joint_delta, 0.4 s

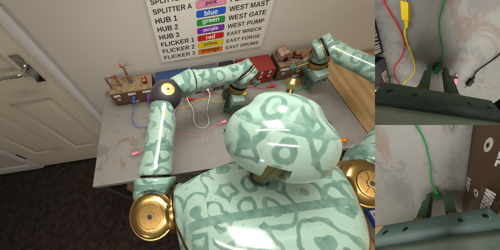R joints 125 59 -109 86 -125 108 -104, 598 -432 23, 2 -17 -99, 99 11 0, 26. L joints 126 -6 -107 74 -104 104 -47, 538 -52 23, 0 17 -99, -100 0 0, 26. Torso joints 133. Base. Camera 85 122 692, 51 2 -86, -13 -99 -9

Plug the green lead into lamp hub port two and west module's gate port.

R490503501501500488500500 L492504497507496492507500
